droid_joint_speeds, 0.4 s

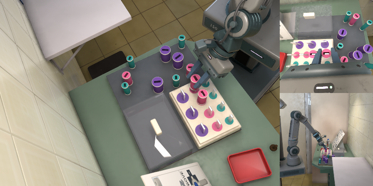R joints -14 3 7 137 -62 25 -86, 469 74 129, 54 -18 -82, -31 -95 1, 29. Torso joints 478. Camera 781 285 874, -20 -37 -91, -70 70 -13

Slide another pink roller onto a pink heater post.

[-0.03, 0.11, -0.03, 0.05, -0.35, -0.05, 0.38, 1.00, 0.000]
